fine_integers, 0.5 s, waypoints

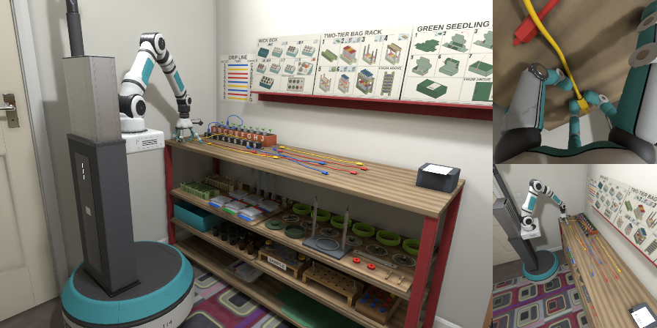R 518 229 779, 0 0 -100, -100 4 0, 27, tips 0 -19 132, 112 -37 129, 14 17 132, -14 17 132, -112 -37 129. Base. Camera -622 -1312 1173, 71 65 -27, 68 -74 2
51810,22906,77878,21813,-22595,-87,2652,0,-1948,13177,11242,-3672,12920,1408,1691,13204,-1388,1744,13223,-11234,-3659,12944,0,0,0

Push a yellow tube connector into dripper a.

51905,22880,77589,21794,-22621,-62,0,0,-683,12546,10525,-3418,13547,394,505,12468,-353,520,12504,-10467,-3397,13597,8,-13,1
